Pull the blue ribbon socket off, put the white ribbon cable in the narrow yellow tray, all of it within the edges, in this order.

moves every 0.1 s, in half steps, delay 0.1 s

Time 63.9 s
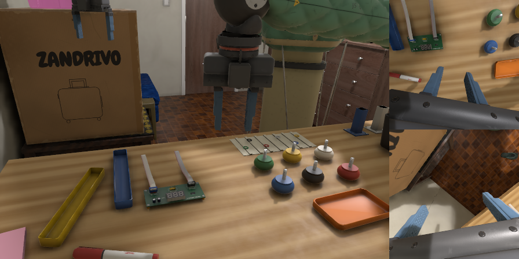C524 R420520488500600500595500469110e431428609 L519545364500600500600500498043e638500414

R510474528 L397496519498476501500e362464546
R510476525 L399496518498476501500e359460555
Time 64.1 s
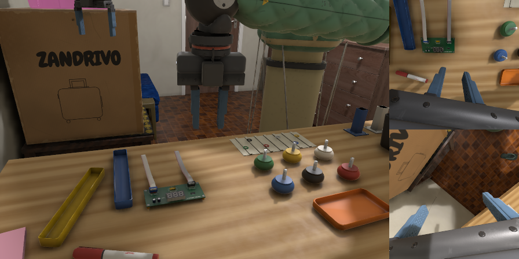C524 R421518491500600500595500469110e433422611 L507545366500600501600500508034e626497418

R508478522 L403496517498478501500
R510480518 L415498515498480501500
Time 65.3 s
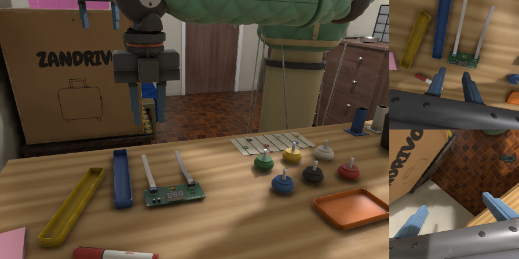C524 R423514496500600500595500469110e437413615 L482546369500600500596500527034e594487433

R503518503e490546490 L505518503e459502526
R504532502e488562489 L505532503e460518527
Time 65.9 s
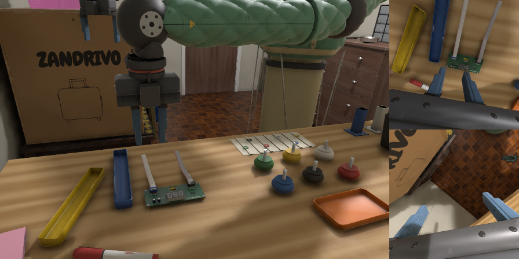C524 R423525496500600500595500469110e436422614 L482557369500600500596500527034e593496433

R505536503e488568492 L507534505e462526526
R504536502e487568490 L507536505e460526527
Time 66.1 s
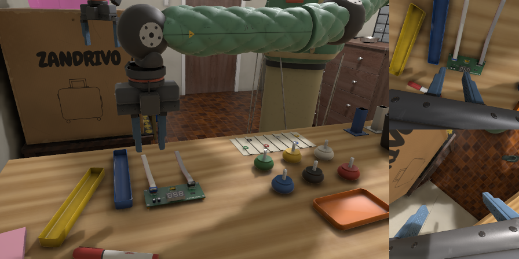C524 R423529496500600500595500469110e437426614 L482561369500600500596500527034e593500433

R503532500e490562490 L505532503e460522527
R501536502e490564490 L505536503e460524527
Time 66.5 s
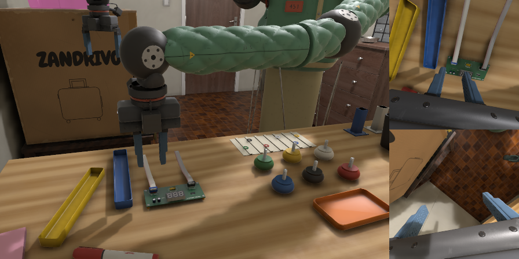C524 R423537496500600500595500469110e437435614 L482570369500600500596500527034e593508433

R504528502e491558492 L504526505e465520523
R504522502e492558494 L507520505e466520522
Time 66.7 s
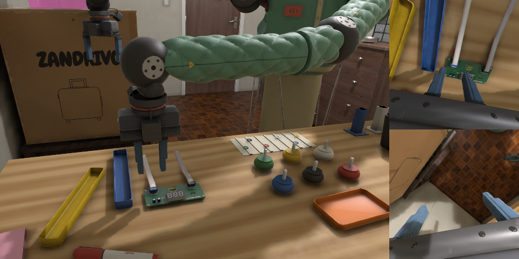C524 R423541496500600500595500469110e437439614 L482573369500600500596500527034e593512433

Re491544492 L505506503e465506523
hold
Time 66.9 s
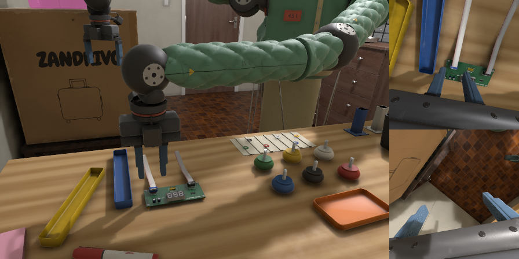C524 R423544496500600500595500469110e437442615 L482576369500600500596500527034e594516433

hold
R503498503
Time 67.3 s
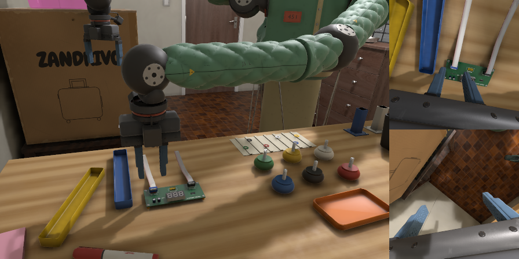C524 R423543496500600500595500469110e437443615 L482575369500600500596500527034e594517433

L505510503
L505522503500500500496
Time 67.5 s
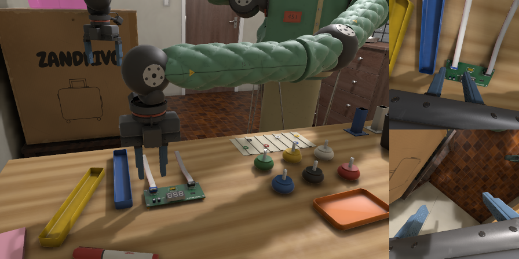C524 R423544496500600500595500469110e437443615 L482576369500600500596500527034e593517433

L505530503
L505532503500500500492
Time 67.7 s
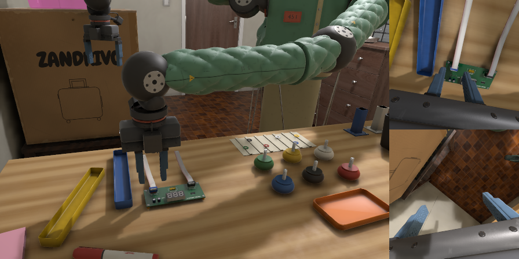C524 R423544496500600500595500469110e437443615 L482579369500600500596500527031e593518434

L507524505
L507514505
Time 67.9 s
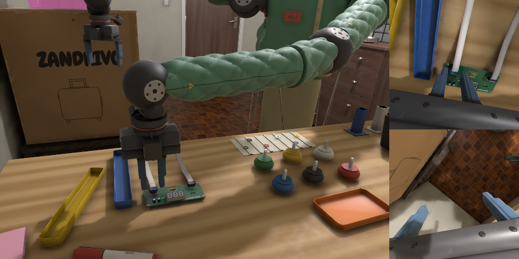C524 R423544496500600500595500469110e437443615 L482583369500600500596500527026e592519435

hold
hold
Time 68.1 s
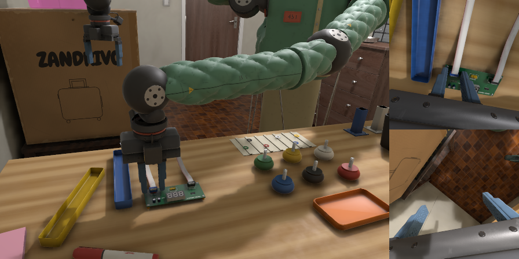C524 R423544496500600500595500469110e437443615 L482585369500600500596500527026e591520436

L507494505498500501474
hold
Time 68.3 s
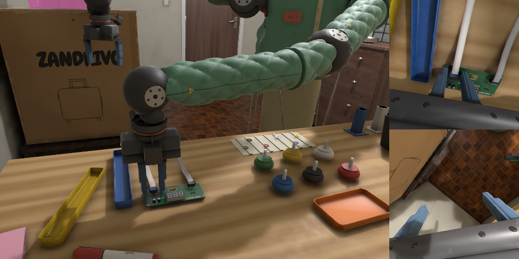C524 R423544496500600500595500469110e437443615 L482584369500600500596500527017e591520436

hold
hold
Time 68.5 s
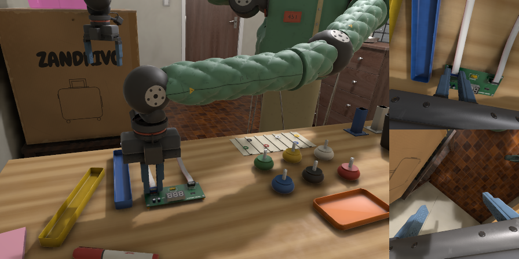C524 R423544496500600500595500469110e437443615 L482584369500600500596500527016e592520435

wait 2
L507492505
L507488505
L507482505
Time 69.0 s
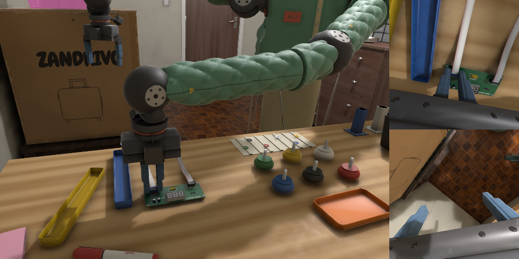C524 R423544496500600500595500469110e437443615 L482584369500600500596500527016e592520435

L507474505
L505462503
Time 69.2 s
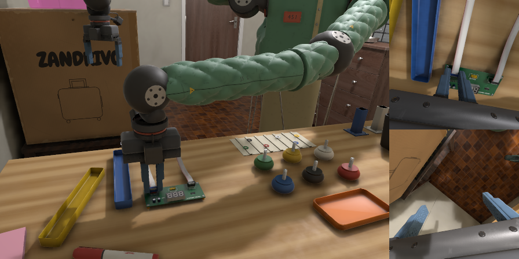C524 R423544496500600500595500469110e437443615 L482584369500600500596500527016e593520435

L505454503
L504460505
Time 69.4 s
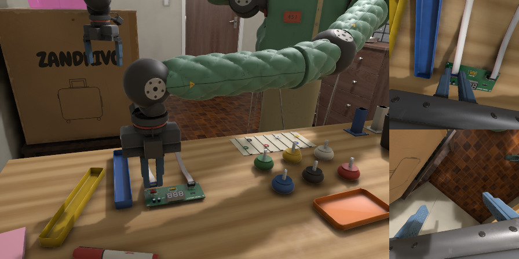C524 R423543496500600500595500469110e437443615 L483580369500600500596500527016e593519434

L504468505
L503474503
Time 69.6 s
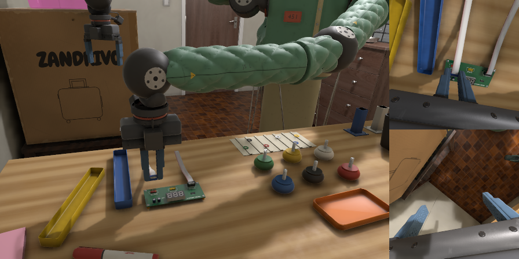C524 R423543496500600500595500469110e437443615 L483576369500600500596500527016e594518433

L503478503
L504486505
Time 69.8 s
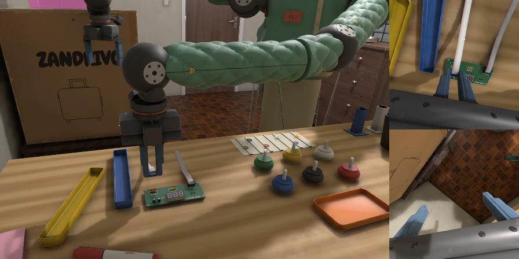C524 R423544496500600500595500469110e437443615 L482574369500600500596500527016e594517433

hold
hold
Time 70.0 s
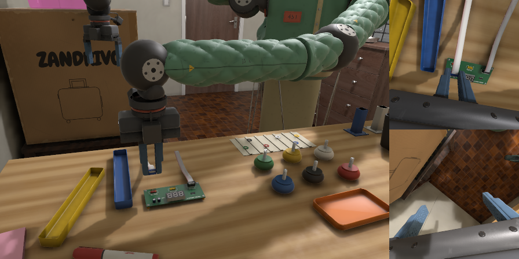C524 R423544496500600500595500469110e437443615 L482573369500600500596500527016e594516433

hold
hold
hold
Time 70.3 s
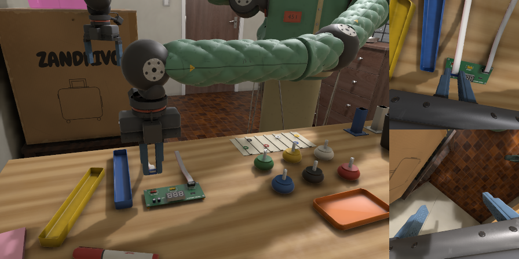C524 R423544496500600500595500469110e437443615 L482573369500600500596500527016e594516433

L505494503
L507492505
L507492505
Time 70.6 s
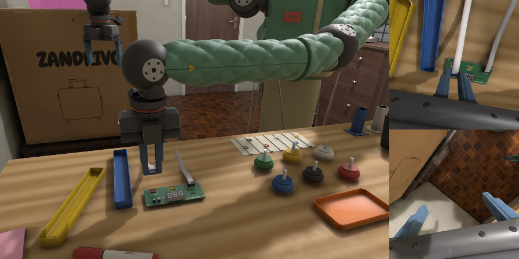C524 R423544496500600500595500469110e437443615 L482573369500600500596500527016e594516433

hold
hold
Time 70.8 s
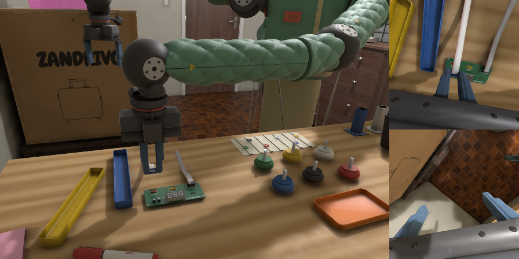C524 R423544496500600500595500469110e437443615 L483573369500600500596500527016e594517432

L504486505
L502474506
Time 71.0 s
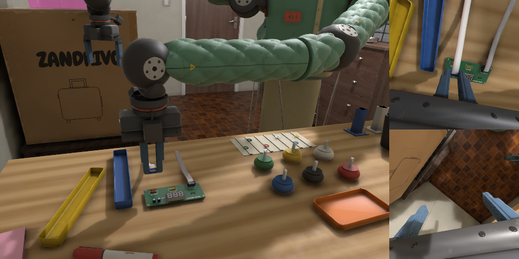C524 R423544496500600500595500469110e437443615 L483573369500600500596500527016e594517432

L500456510e472466513
L501440514
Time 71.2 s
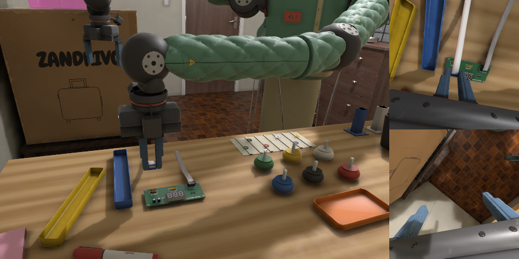C524 R423544496500600500595500469110e437443615 L482570370500600500596500527016e595516432

L500424516500502500500
L497416518501506502500
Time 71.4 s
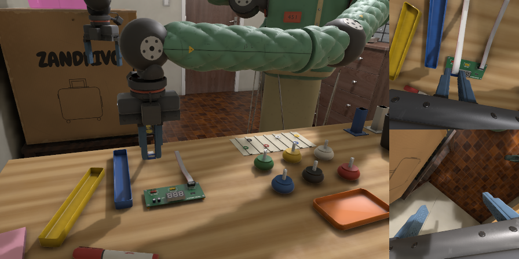C524 R423544496500600500595500469110e437443615 L482563371500600499596500527016e596513430

L494414521500512503500
L494420521498514501500
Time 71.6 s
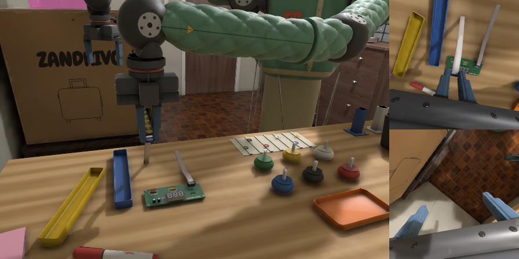C524 R423544496500600500595500469110e437443615 L481554373499600500597501524016e596510429

L492426519498520501500
L490440516498526504500
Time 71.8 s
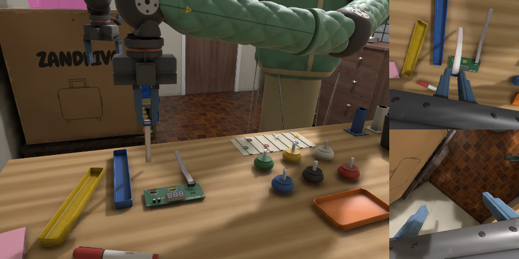C524 R423544496500600500595500469110e437443615 L480546374499600499598501518016e596507429

L490458510497532505500e472466513
L489474506495538504500
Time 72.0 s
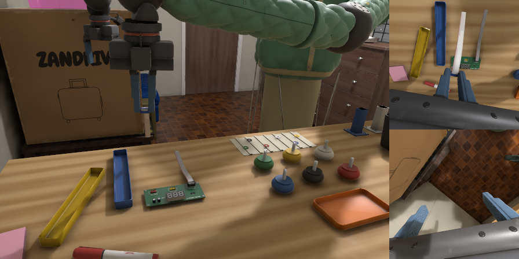C524 R423544496500600500595500469110e437443615 L479541376497600498600503507016e596504428

L488488504495544504500
L484496505495552507500
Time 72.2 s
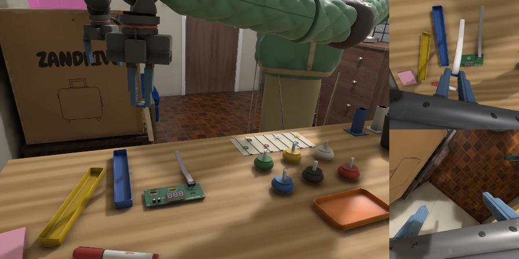C524 R423544496500600500595500469110e437443615 L477539376496600497600504493016e596501428

L483496504492558506500
L481496505489564506500
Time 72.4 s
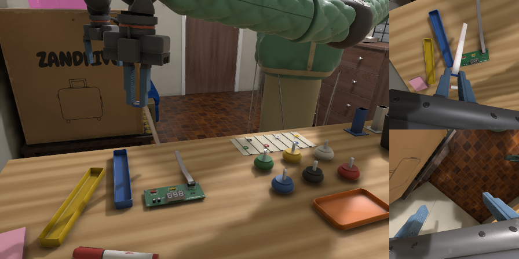C524 R423544496500600500595500469110e437443615 L475539376493600496596506473016e596501428

L479496506488570507500
L477496506485574507500e475490517
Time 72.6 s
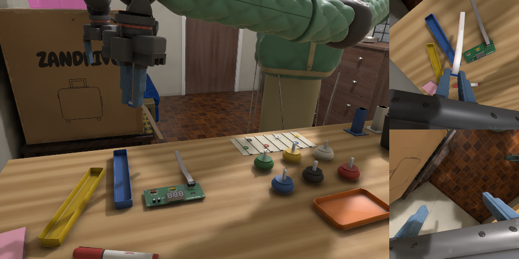C524 R423544496500600500595500469110e437443615 L472539376490599494586506450016e595501428

L475494505484578505500e472484520
L474492506481582505500
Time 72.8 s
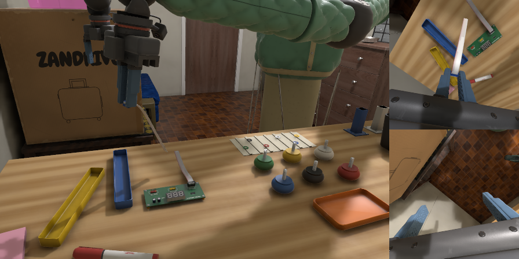C524 R423544496500600500595500469110e437443615 L469539377485599492569505428016e596501428

L474494506478586505500
L474496506477584503500
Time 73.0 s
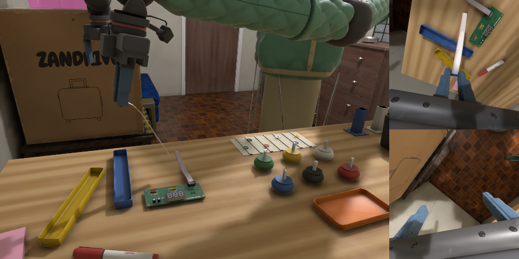C524 R423544496500600500595500469110e437443615 L466539377481598490543499410016e595500428

L473496504474586503500
L471496506471588503500e470490520
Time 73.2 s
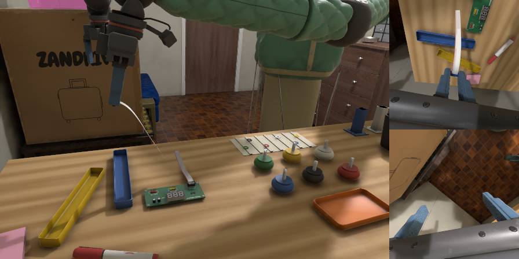C524 R423544496500600500595500469110e437443615 L463539377477597489513492401016e595500429

L474494506471584503500
L474492506470582501500
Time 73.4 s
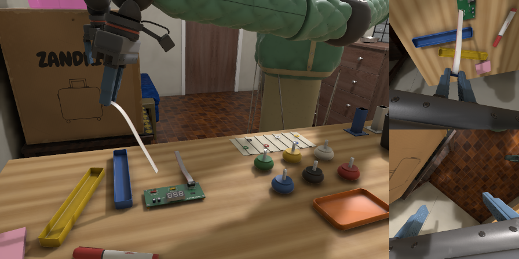C524 R423544496500600500595500469110e437443615 L459539378472595486482481404016e595500429

L474496506470578501500
L477496506469574500500
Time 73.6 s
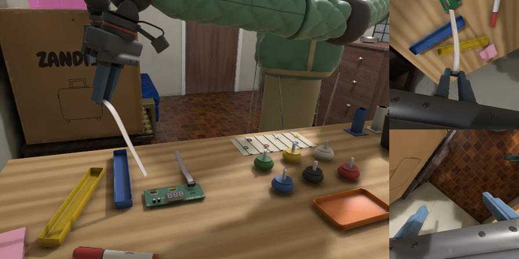C524 R423544496500600500595500469110e437443615 L456539378468594485455471416016e594500429

L478496505470568498500
L478494505470564498500
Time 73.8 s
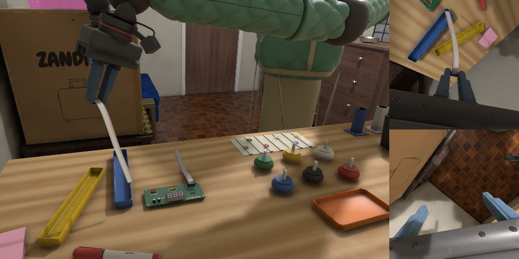C524 R423544496500600500595500469110e437443615 L453539379464592484434463434016e594500429

L481494505473558499500e469492525
L485494504474552500500
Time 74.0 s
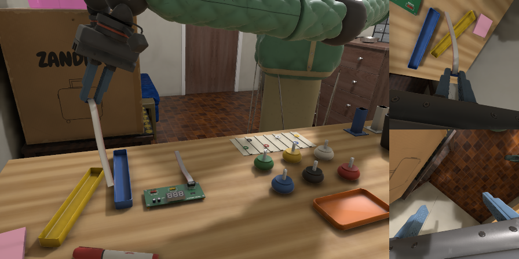C524 R423544496500600500595500469110e437443615 L451539379461591483421458455016e593500430

L488494504477544501500
L491494505480538501500
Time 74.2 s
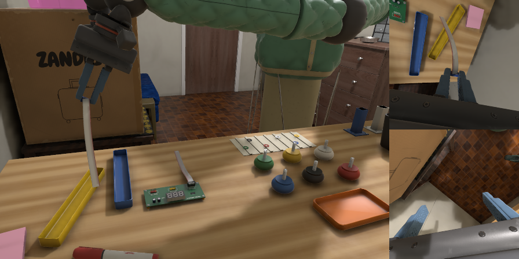C524 R423544496500600500595500469110e437443615 L449538379458589482415455474016e593499430

L491494505483532498500
L493498504486526499500
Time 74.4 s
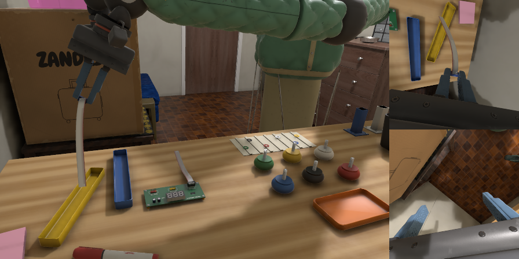C524 R423544496500600500595500469110e437443615 L447538379456588482412454489016e593499430

L494508505489520499500
L498520504490516500500
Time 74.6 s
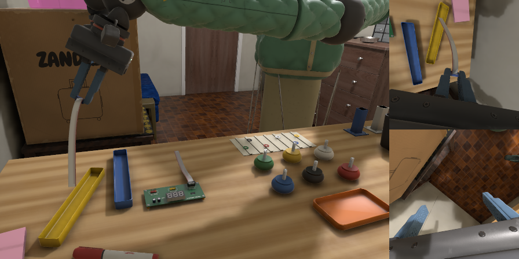C524 R423544496500600500595500469110e437443615 L446539379455587482411454499016e592499431

L499536506493512501500
L502548506496508501500
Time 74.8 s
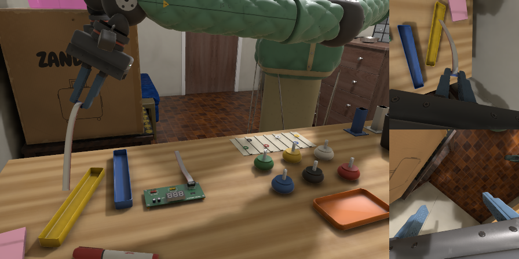C524 R423544496500600500595500469110e437443615 L446542379454587481411454506016e592501431

R503496500 L502560509
L504570507498502501500e472534526
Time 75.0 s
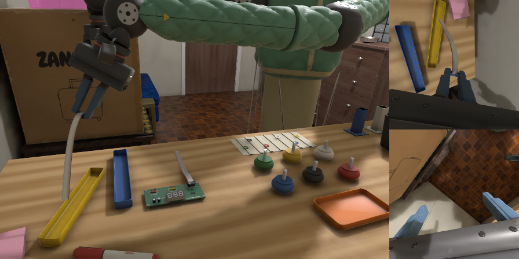C524 R423544496500600500595500469110e437443615 L445548380453587481412454508016e592504431

L505576509e473534527
L505576509e470538530
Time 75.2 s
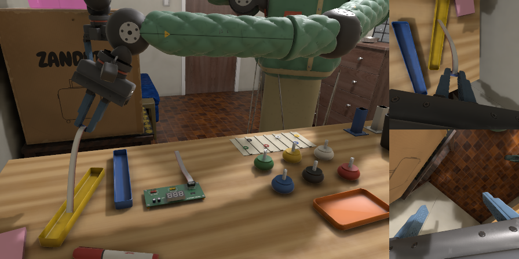C524 R423544496500600500595500469110e437443615 L445556381453586481412454509016e592508432

L505574509500500500500
L505570506
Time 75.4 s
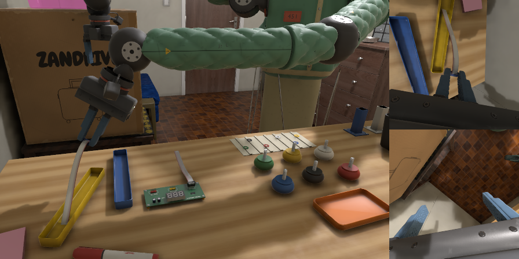C524 R423544496500600500595500469110e437443615 L445565381453586481412454509016e592512433

L504558505
L505548506
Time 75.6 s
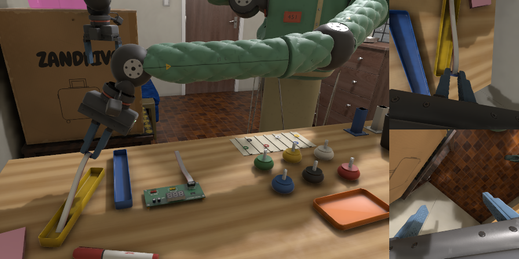C524 R423544496500600500595500469110e437443615 L445572382453587482412454509016e592516434

L505534503
L506516501
